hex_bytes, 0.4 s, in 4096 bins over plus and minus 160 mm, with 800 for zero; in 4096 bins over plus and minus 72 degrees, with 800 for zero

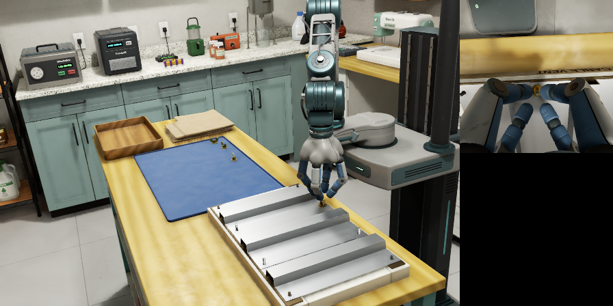R 194 569 1087, 0 100 0, -44 0 -90, 22, tips 0 -20 157, 20 0 157, 0 20 157, -20 0 157. Base. Camera 650, -3 37 93, 100 9 0

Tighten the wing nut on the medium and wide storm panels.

7FF8017FB7FD8002BDDB18007F2800800800800800800800800800800800800800
